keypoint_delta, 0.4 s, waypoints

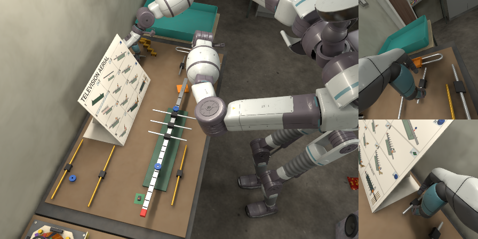R -211 1060 1143, 7 99 -16, -92 0 -39, 25, tips 21 26 153, 22 89 155, 9 54 93. L 150 1060 1191, 0 100 0, 15 0 -99, 36, tips 21 -19 153, 22 -98 154, 9 -55 93. Base. Camera 1119, 4 80 59, 100 -5 0

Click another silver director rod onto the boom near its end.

R498524500504500502496500498t499500500i500500500m500500500 L500526498498500511502500489t500492500i500507501m500500500 B500500500
